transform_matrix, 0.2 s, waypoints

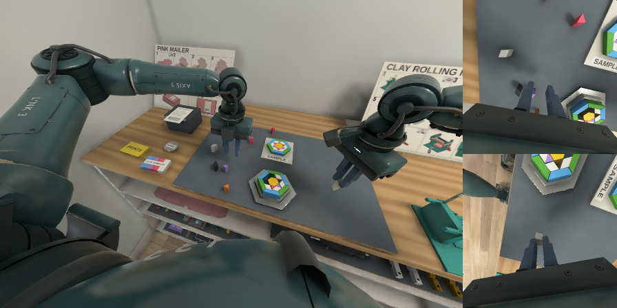R 413 -160 102, 0 -1 -100, 85 53 -1, 13. L 448 143 74, 0 0 -100, 3 -100 0, 25. Base. Camera 106 27 419, 67 23 -70, 33 -95 0
right matrix: -0.530 0.848 -0.001 0.413 0.848 0.530 -0.013 -0.160 -0.010 -0.008 -1.000 0.102; gripper: 0.013
left matrix: 1.000 0.031 -0.003 0.448 0.031 -0.999 -0.005 0.143 -0.003 0.005 -1.000 0.074; gripper: 0.025
base: 0.000 0.000 0.000

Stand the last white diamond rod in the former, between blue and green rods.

right matrix: -0.261 0.965 0.000 0.412 0.965 0.261 -0.005 -0.070 -0.005 -0.002 -1.000 0.102; gripper: 0.011
left matrix: 0.976 -0.218 0.000 0.486 -0.218 -0.976 -0.001 0.217 0.000 0.001 -1.000 0.067
